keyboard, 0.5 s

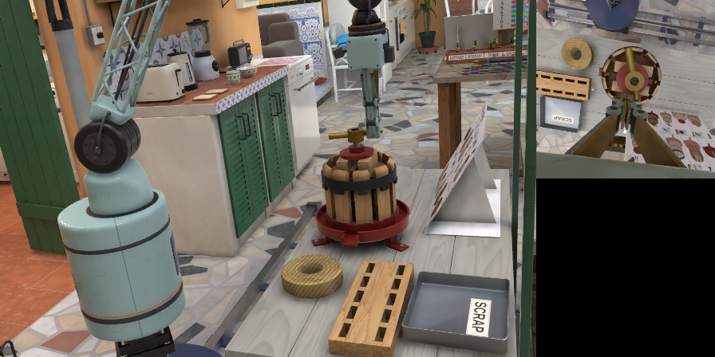R 222 383 1375, 0 100 0, 35 0 94, 0. Base. Camera 690, -4 33 94, 99 13 0

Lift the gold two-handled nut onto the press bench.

> a29 r29 w20 e4 z49
